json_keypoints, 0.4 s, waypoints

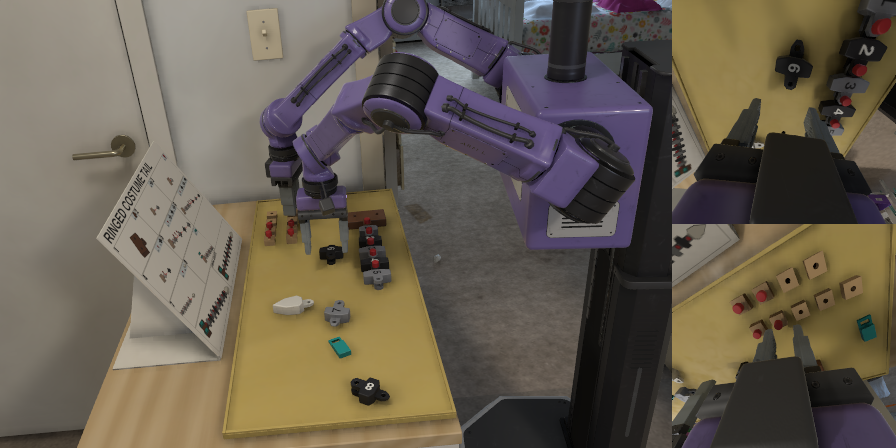R 584 -183 856, 0 1 -100, -14 -99 -1, 27. L 488 -10 853, 0 1 -100, -100 -5 0, 64. Base. Camera 328 1081 1500, 11 -87 -48, -99 -8 -8
{"right": {"points": [584.5, -184.0, 975.9, 587.6, -160.0, 856.0, 581.1, -206.7, 855.8]}, "left": {"points": [488.5, -10.5, 973.1, 446.4, -11.8, 853.2, 530.1, -7.3, 853.0]}, "base": [0.0, 0.0, 0.000]}

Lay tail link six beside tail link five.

{"right": {"points": [639.5, -239.3, 976.9, 648.7, -217.4, 857.0, 631.5, -261.2, 856.8]}, "left": {"points": [487.9, -62.2, 962.4, 446.2, -64.0, 842.4, 529.9, -59.5, 842.5]}}
